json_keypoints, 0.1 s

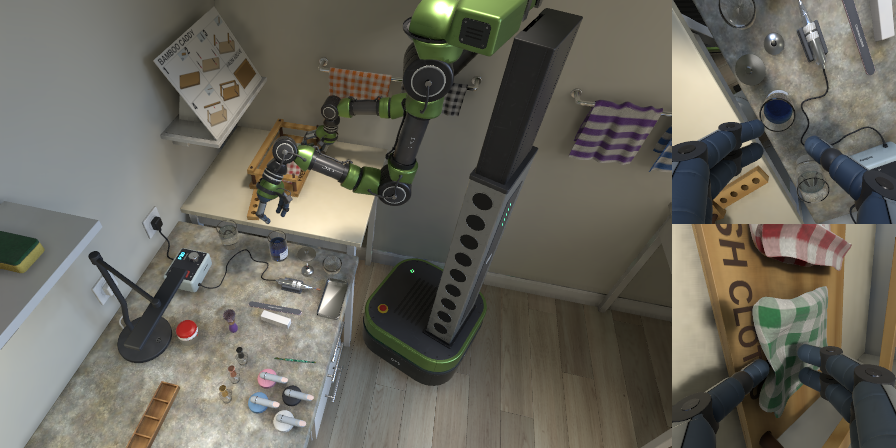R 664 1 54, 63 26 -73, 67 28 69, 25, tips 0 -22 146, 12 21 147, -12 20 147. L 416 476 188, 0 0 -100, 13 99 0, 36, tips 0 27 145, 12 -26 147, -12 -26 147. Base. Camera -340 1166 1219, 41 -55 -73, -80 -60 0
{"right": {"points": [588.3, -30.8, 140.9, 649.1, -5.7, 38.1, 679.6, 6.8, 69.1], "thumb": [0.0, -22.1, 145.7], "index": [11.5, 20.5, 146.6], "middle": [-11.5, 20.1, 146.7]}, "left": {"points": [416.2, 476.2, 307.7, 419.8, 503.6, 187.6, 412.3, 448.3, 187.8], "thumb": [0.0, 27.2, 145.4], "index": [11.5, -25.7, 146.6], "middle": [-11.5, -25.7, 146.7]}, "base": [0.0, 0.0, 0.000]}

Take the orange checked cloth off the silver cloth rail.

{"right": {"points": [571.3, -37.5, 153.0, 632.2, -12.6, 49.3, 666.9, 1.6, 86.4], "thumb": [0.0, -25.1, 145.7], "index": [11.5, 23.5, 146.6], "middle": [-11.5, 24.1, 146.7]}, "left": {"points": [416.3, 476.3, 307.6, 419.9, 503.8, 187.6, 412.4, 448.2, 187.7], "thumb": [0.0, 26.5, 145.3], "index": [11.5, -25.4, 146.5], "middle": [-11.5, -26.1, 146.6]}, "base": [-0.1, 0.0, 0.000]}
